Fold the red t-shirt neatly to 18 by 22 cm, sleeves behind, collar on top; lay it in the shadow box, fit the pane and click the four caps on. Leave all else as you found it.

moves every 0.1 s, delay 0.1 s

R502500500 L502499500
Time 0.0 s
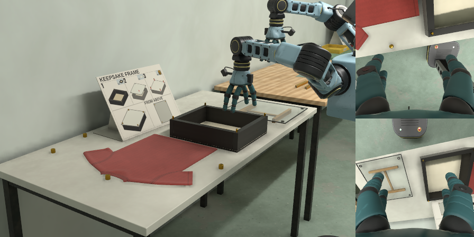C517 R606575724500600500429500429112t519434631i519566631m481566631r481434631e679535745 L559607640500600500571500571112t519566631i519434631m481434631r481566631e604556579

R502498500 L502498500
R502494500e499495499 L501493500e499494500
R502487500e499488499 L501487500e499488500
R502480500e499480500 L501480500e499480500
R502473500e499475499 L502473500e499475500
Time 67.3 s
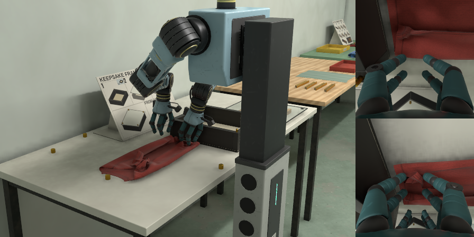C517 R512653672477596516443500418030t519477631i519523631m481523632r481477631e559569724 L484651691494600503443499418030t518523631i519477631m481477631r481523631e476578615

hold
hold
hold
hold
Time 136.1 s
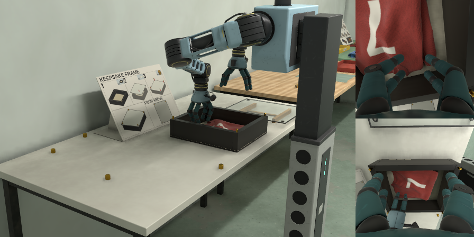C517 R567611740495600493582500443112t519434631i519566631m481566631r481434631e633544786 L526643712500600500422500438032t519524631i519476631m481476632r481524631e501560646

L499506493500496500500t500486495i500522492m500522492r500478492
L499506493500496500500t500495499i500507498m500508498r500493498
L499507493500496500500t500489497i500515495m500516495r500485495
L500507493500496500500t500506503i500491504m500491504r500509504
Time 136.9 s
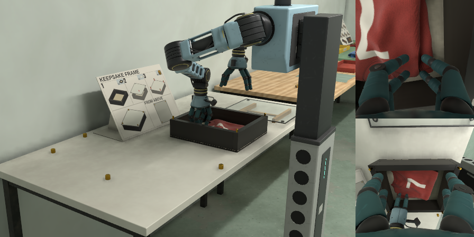C517 R567611740495600493582500443112t519434631i519566631m481566631r481434631e633544786 L525648709500600500426500432023t519520631i519481631m481481631r481519631e502562644

L501510498
L500510498e502501504
L501510499e503502504
L500510499
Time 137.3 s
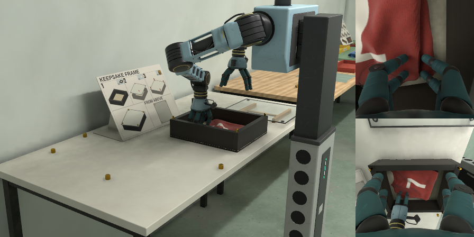C517 R567611740495600493582500443112t519434631i519566631m481566631r481434631e633544786 L525652709500600500426500432024t519520631i519480631m481480631r481520631e502563644

hold
hold
hold
hold
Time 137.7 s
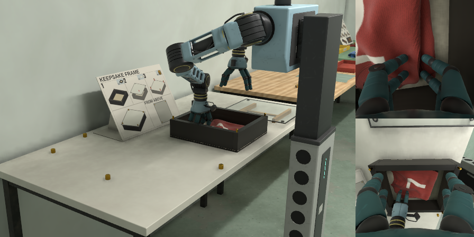C517 R567611740495600493582500443112t519434631i519566631m481566631r481434631e633543786 L525654709500600500426500432024t519520631i519480631m481480631r481520631e503564645

Lt500494500i500505500m500505500r500495500
hold
Lt500494500i500505500m500505500r500495500
L500500498t500494500i500505500m500505500r500494500
Lt500494500i500505500m500505500r500495500
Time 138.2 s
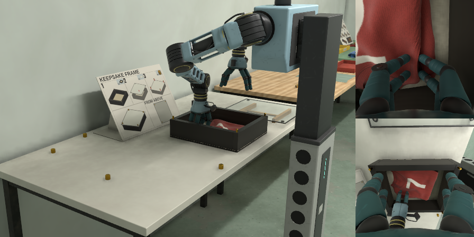C517 R567611740495600493582500443112t519434631i519566631m481566631r481434631e633543786 L525654709500600500426500432012t519513631i519485631m481485631r481514631e503564645

Lt500494500i500505500m500505500r500494500
Lt500494500i500506500m500505500r500494500
Lt500494500i500506500m500505500r500494500
Lt500493499i500507499m500506499r500494499
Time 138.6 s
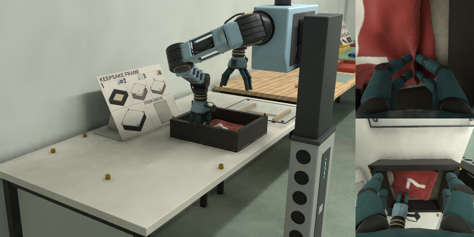C517 R567611740495600493582500443112t519434631i519566631m481566631r481434631e633543786 L525654709500600500426500432002t519507632i519488632m481489632r481509632e503564644

Lt500493499i500508499m500506500r500493500
Lt500497498i500504498m500507499r500493499
Lm500508499r500492499
Lt500489495i500516493m500513494r500487493
Lt500477488i500533481m500530481r500470480
Lt500468479i500545466m500542465r500458464
Lt500467476i500547461m500545461r500455460
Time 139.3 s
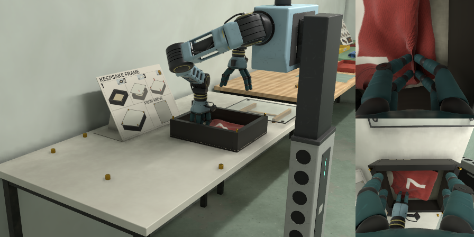C517 R567611740495600493582500443112t519434631i519566631m481566631r481434631e633543786 L525653709500600500426500432000t519505632i519489632m481491632r481507633e503564644

hold
Li500547461
Lm500544461
L500500499
hold
hold
L499500498
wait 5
L500494498498499502500
L501489498496498503500
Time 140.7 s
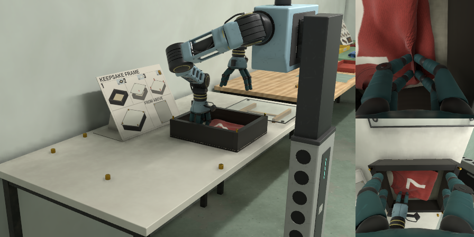C517 R567611740495600493582500443112t519434631i519566631m481566631r481434631e633543786 L525653709500600500426500432000t519505632i519489632m481491632r481507633e503564644

L501484498495497504500
L502482498494497504500
L501482497494497505500
L501483496494497505500
